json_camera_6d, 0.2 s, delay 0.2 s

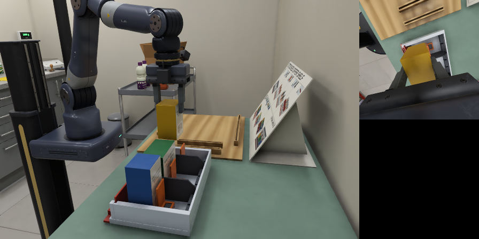R -27 -33 727, 3 94 33, 96 6 -29, 56. Base. Camera 1254, -3 -95 -32
{"arm": {"position": [-0.027, -0.033, 0.727], "rotation": [0.291, -0.323, 0.901, 0.956, 0.065, -0.286], "gripper": 0.056}, "base": [0.000, 0.000, 0.000]}

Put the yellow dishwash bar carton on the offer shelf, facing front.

{"arm": {"position": [-0.029, -0.012, 0.723], "rotation": [0.251, -0.321, 0.913, 0.967, 0.052, -0.248], "gripper": 0.050}, "base": [0.000, 0.000, 0.000]}
